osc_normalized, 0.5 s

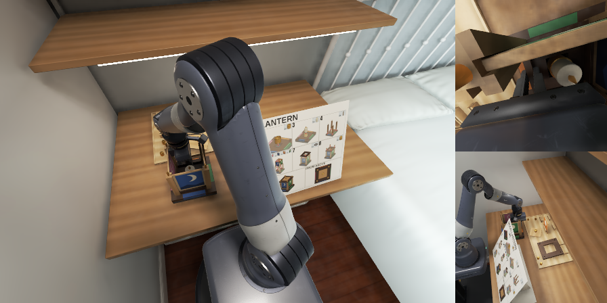R 446 161 46, 0 -11 -99, -100 4 0, 13. Base. Camera 12 133 655, 58 -17 -80, -28 -96 0

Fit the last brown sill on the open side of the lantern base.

[0.000, -0.001, 0.000, -0.002, -0.003, 0.001, 0.57, 0.000, 0.000, 0.000]
